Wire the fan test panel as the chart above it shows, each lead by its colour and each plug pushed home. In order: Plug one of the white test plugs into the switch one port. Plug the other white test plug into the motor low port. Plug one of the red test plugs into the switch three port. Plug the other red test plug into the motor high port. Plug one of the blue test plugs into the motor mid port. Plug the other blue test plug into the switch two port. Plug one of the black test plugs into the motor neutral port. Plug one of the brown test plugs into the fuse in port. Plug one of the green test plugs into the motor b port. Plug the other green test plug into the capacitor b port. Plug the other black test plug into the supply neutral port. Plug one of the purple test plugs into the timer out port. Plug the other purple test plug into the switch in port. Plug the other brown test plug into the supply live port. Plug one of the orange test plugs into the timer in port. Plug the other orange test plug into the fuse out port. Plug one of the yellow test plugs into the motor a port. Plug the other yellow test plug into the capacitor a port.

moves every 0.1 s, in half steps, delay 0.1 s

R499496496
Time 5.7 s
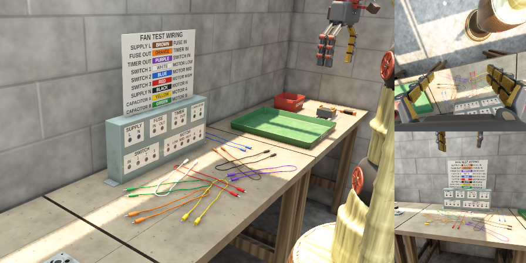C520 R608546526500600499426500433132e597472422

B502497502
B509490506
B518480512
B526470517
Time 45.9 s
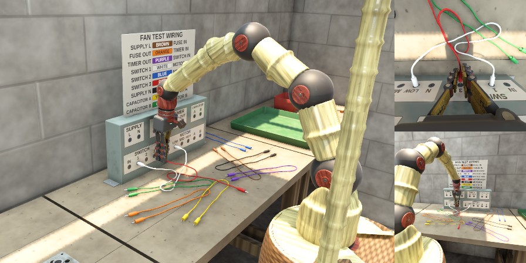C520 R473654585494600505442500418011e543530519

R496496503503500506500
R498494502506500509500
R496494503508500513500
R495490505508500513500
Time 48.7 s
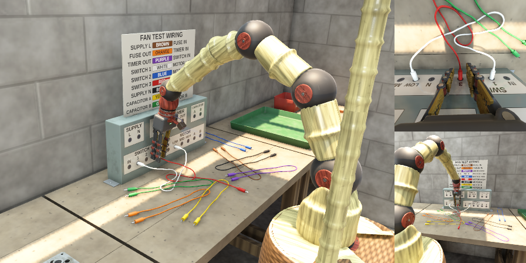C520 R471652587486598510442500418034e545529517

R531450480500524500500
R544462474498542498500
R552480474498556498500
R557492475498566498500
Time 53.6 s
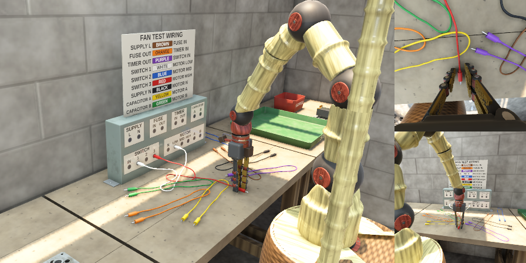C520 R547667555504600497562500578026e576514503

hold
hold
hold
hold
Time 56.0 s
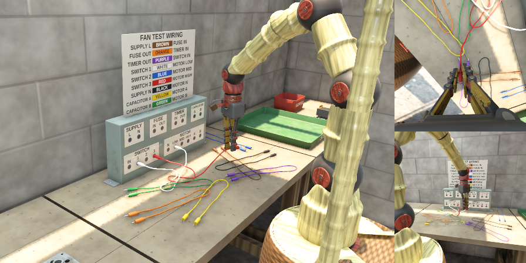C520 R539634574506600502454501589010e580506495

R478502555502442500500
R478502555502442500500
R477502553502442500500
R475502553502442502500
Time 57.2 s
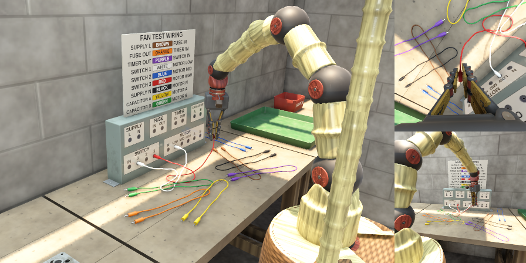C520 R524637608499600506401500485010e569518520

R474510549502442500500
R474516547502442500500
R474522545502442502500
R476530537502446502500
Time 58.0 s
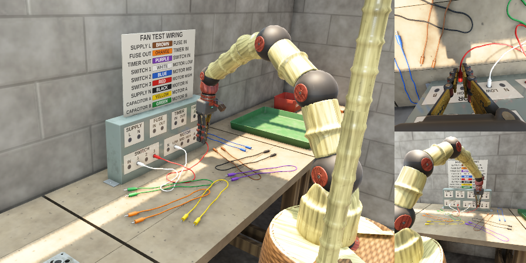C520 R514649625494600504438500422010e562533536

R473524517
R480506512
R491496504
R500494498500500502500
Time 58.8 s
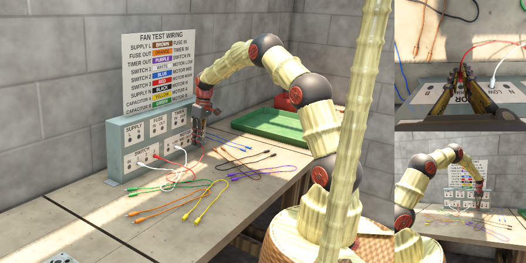C520 R509654629493600504442500419010e558539541

R490496502
R488496502
R492496501
R494496503
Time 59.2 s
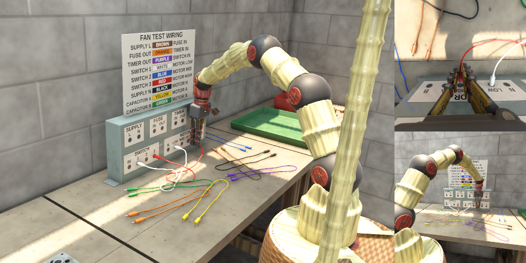C520 R507654630494600504442500418010e557540542

R494496503
R494496503505500505500
R496494503508500509500
R496492503508500511500
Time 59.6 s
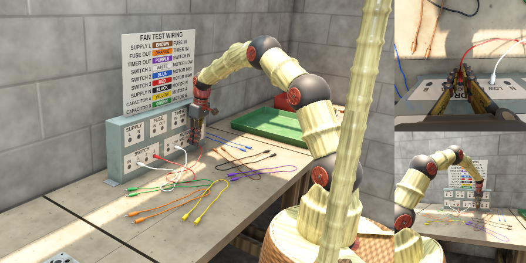C520 R506654631492599506442500419010e557541542

R494490503508500511500
R491488506508500509500
R489488508
R486486511
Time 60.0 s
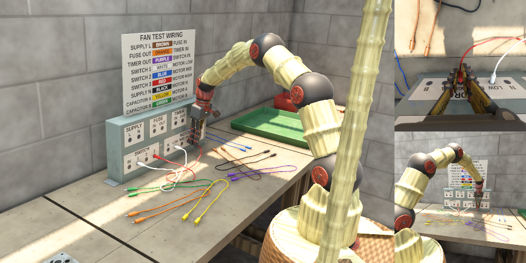C520 R506654631487599509442500418011e559539541

R482486513
R482488513
R482488511
R485488509
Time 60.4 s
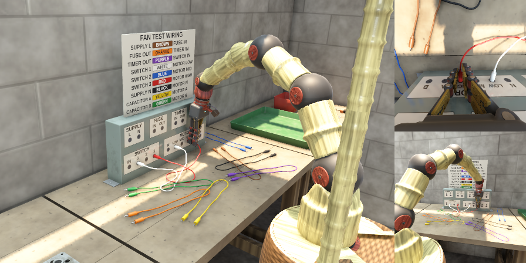C520 R505654632487599508442500418011e558540542

R487488508
R491490506
R496490503
R496490501
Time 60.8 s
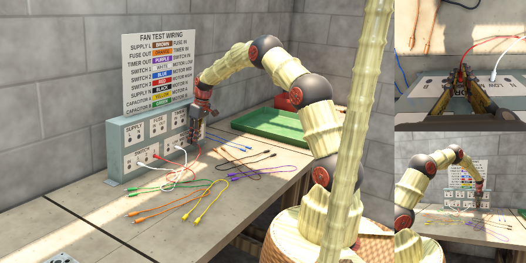C520 R505654632488599509442500418011e557541542

R496490501
hold
hold
R496490501503500504524
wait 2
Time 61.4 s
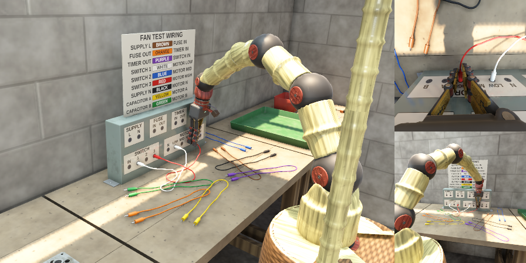C520 R505654632487599509442500418011e558540541

hold
hold
hold
hold
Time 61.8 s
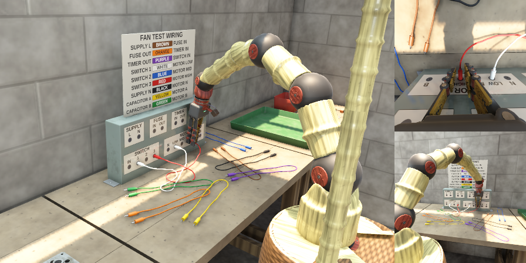C520 R504653632486598510442500418023e558539541

hold
R503486495
R507468493
R516452489500510500500
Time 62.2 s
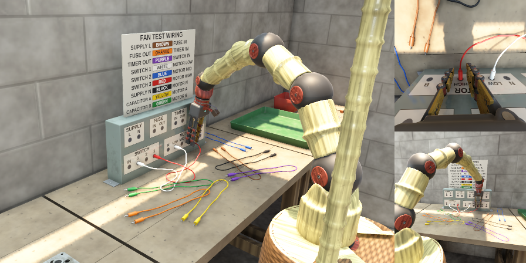C520 R504652632486598510442500418035e559539541

R528450485500526498500
R536462487498544498500
R540480499498560498500
R542492509498570498500
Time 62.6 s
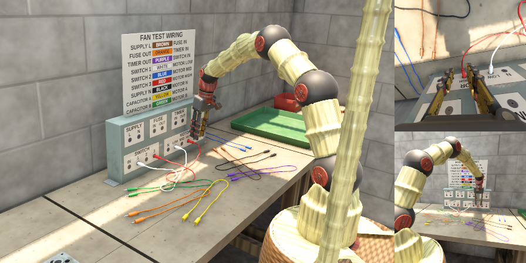C520 R509644630488599512429500429035e562533536

R543496514498574498500
R545494514498574498500
R545496514498576498500
R543496514498576500500
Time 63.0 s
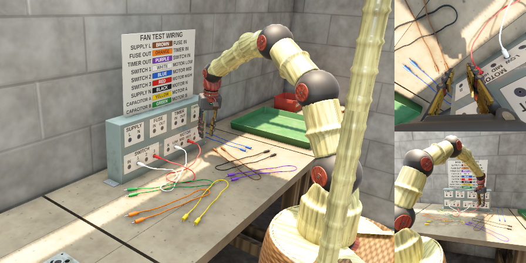C520 R519644633497599514402500479035e563532536

R542498517496576501500
R544496516496576501500
R544498516498576500500
R543496514498576500500
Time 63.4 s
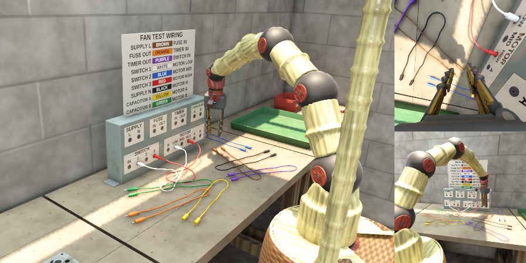C520 R528644637504599511405500533035e565534540

R544496516498576500500
R544498516498576502500
R542498517498576502500
R541498515498576502500
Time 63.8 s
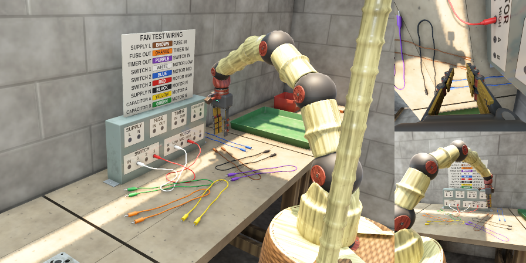C520 R537644641508599507436500577035e567537544

R542496517498576502500
R543498514500576502500
R544498516500576502500
R541500515500576502500
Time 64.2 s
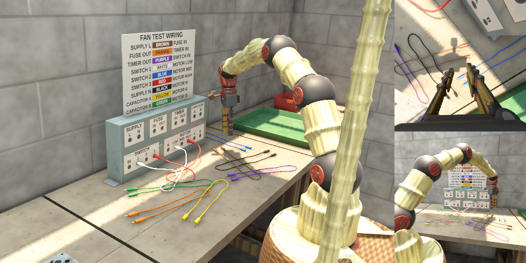C520 R545644645509600501485500599035e570541549

R542500517501576504500
R539500515501574504500
R539502515502570502500
R535504514502562502500
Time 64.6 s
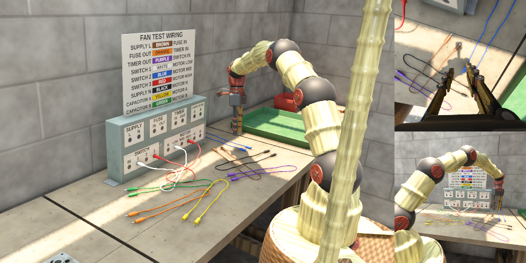C520 R554645649506600497537501593035e575544553

R532508510502554502500
R526514507500542502500
R517522505500528500500
R509522502500514500500
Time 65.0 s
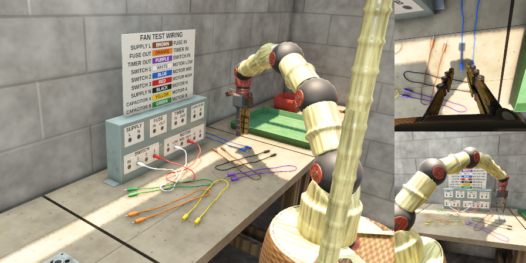C520 R560648652504600496567501574035e578547555

R504512499
R502500498502500500500
R501494496
hold
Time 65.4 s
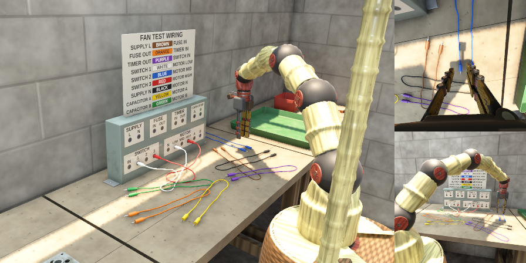C520 R561651652504600496570500572035e579548557

R499504496500500500491
R500522498
R500538498
R501548496
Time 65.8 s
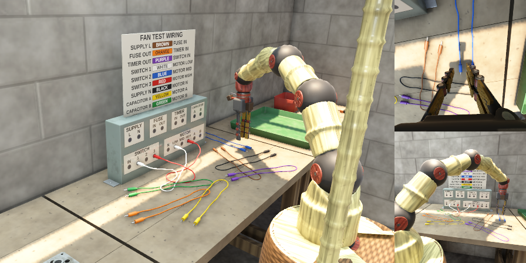C520 R560654652504600496570500572032e578549557

R501546496
R501542496
R500534498502498500500
R500526498
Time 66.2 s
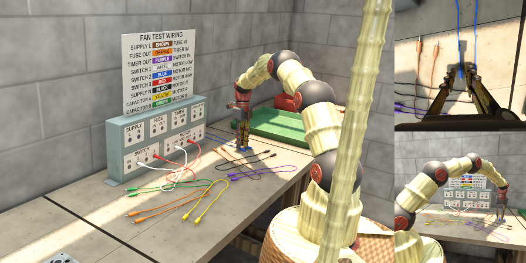C520 R560664652504600496570500572026e578554559

R501514496
hold
R501500496
hold
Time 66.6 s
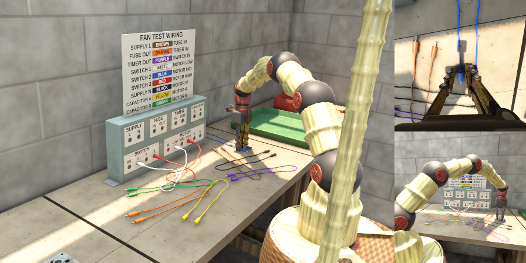C520 R560667652504600497569500572026e578555560

hold
R502500498498500500475
hold
hold
hold
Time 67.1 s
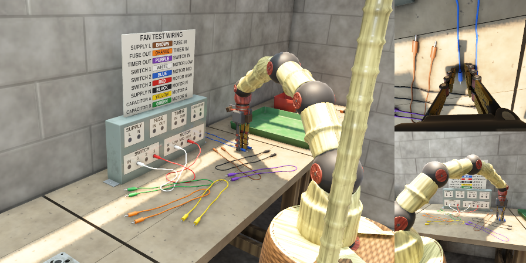C520 R561667652504600496569500572026e578555560

hold
hold
R499498494
hold
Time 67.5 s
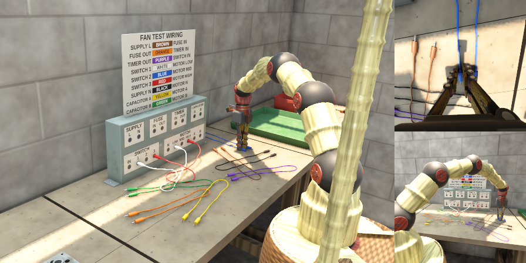C520 R561667652504600496569500572012e578556560

hold
hold
R501486496
R501466496
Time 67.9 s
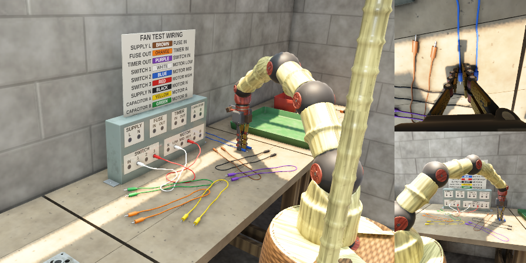C520 R560667652504600496569500572011e578555560

R500440498
R500420498
R500404498500492500500
R502394498500480500500
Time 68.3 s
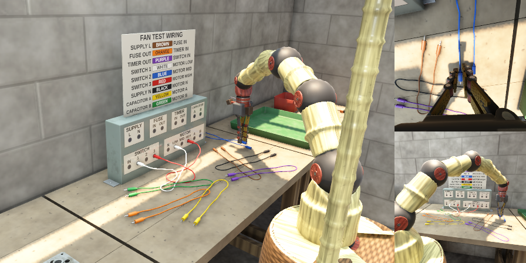C520 R560656652504600496569500573011e578551558

R502396498500464500500
R501412496500452500500
R500422498500444498500
R499430496500442498500
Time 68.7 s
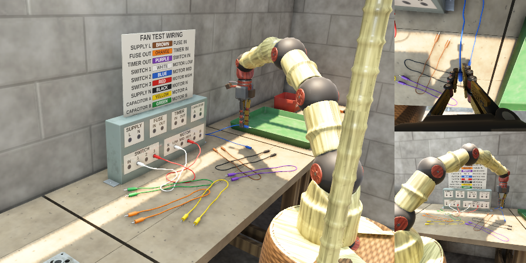C520 R560638652504600497551500586011e579543553

R495430495500442498500
R492430489500442500500
R485434482500442500500
R475438476500442500500
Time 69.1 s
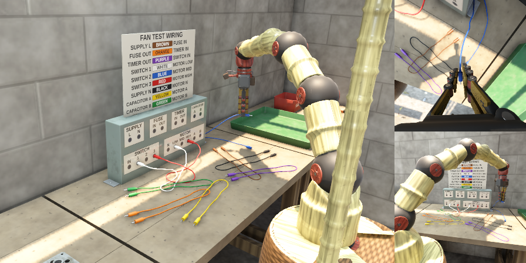C520 R559623651506600500507500600011e579538550

R466448470500442498500
R459462463500442498500
R454476460500442500500
R449488456500442500500
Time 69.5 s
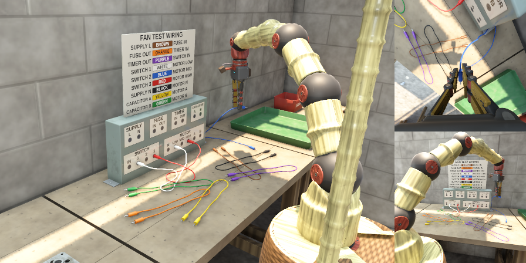C520 R552614645506600502466500594011e576531544

R449500456500442500500
R447508457498442500500
R450512458500442500500
R450514458500442500500
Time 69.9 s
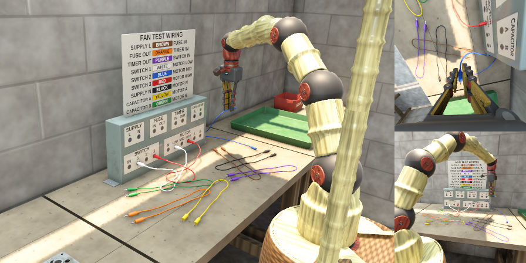C520 R541615637505600504431500572011e573526537

R451514456500442500500
R449514456500442500500
R451518456500442500500
R450518458500440500500
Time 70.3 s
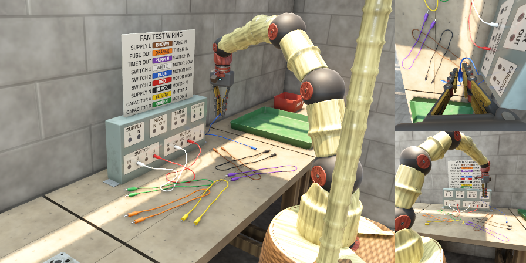C520 R531619629503600506408500538011e570523531

R450518460500440500500
R452522460500442500500
R452526462500442502500
R453530464500442502500
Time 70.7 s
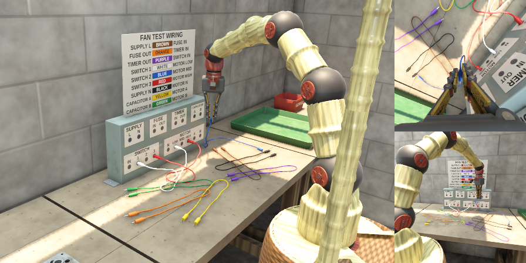C520 R522623622501600507400501502011e567522527

R456534469500442500500
R458542473500442500500
R464548482500442502500
R472554489500442502500
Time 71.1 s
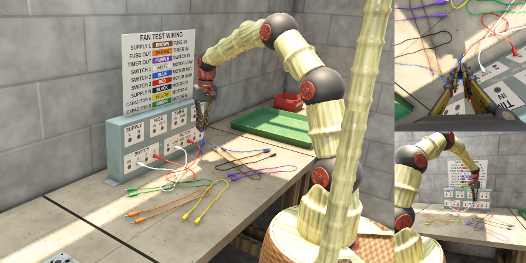C520 R511632616497600506410500457011e563523526

R479558496502444502500
R484558503502448500500
R483556509502456500500
R480556514500468500500
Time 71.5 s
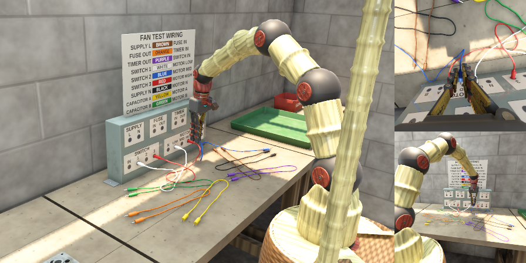C520 R507645616495600505433500426011e560528530

R478546514500482502500
R476526515
R482508511502498502500
hold
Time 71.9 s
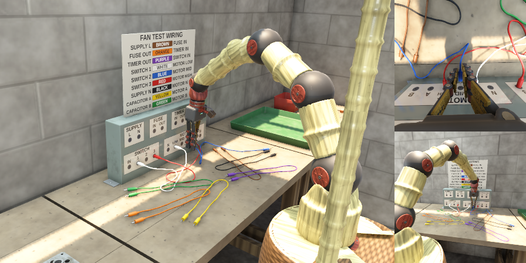C520 R502654619494600504442500419011e556535535

hold
hold
hold
hold
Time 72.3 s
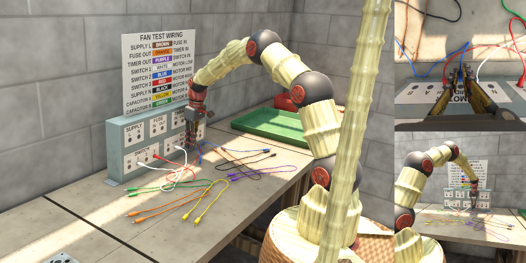C520 R502654620493600505442500419011e555536536

R499496496
hold
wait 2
R496496501
R491496506
